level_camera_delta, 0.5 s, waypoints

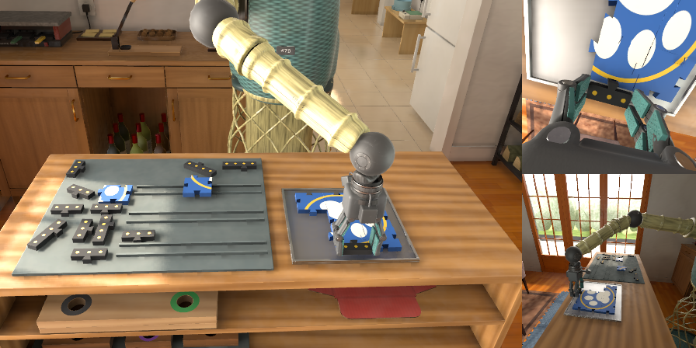R 231 680 793, 0 100 -1, 100 0 4, 69. Base. Camera 725, 1 53 85, 100 -2 0

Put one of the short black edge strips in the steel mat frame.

R499502500501499501491 B500500500
